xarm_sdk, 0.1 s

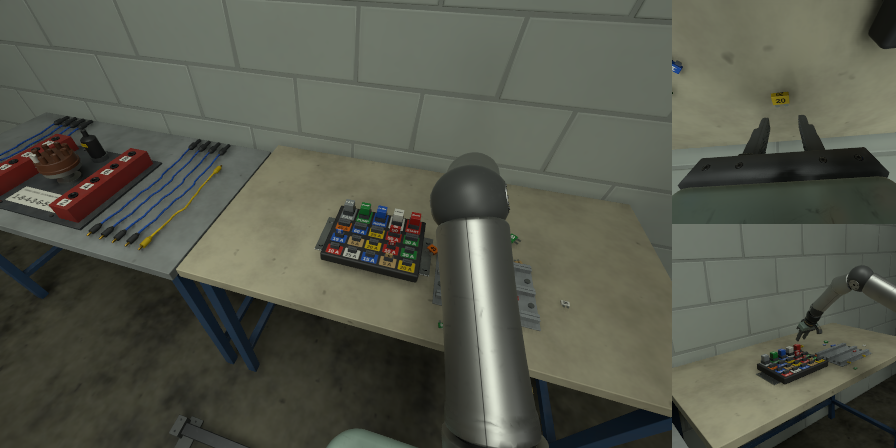R 794 4 56, 57 -1 -82, 2 100 0, 41. Base. Camera 10 171 688, 67 20 -71, 28 -96 0
arm.set_servo_cartesian([793.5, 4.1, 55.6, 179.8, 34.5, 179.0])
arm.set_gripper_position(314)
base.move(0.0, 0.0, 0.0)

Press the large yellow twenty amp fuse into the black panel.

arm.set_servo_cartesian([797.1, 0.9, 41.3, 180.1, 37.2, 181.2])
